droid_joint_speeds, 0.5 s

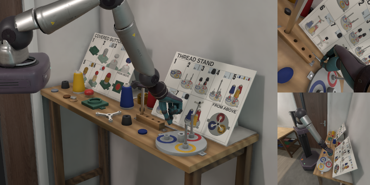R joints 12 68 21 91 -37 -9 -20, 613 98 46, 12 -12 -99, 69 72 0, 0, tips 15 41 124, 17 52 126, 7 44 69, -10 41 61, -21 40 55. Torso joints 811. Base. Camera 359 -1384 674, 8 94 -32, 100 -9 0

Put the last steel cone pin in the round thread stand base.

[0.00, 0.00, 0.00, 0.00, 0.00, 0.00, 0.00, 0.30, 0.000, -0.108, 0.001, -0.005, 0.113, -0.004, -0.001, -0.001, 0.010, 0.000, -0.002, 0.010, -0.001, 0.000, 0.003, 0.000, 0.000, 0.000, 0.000]
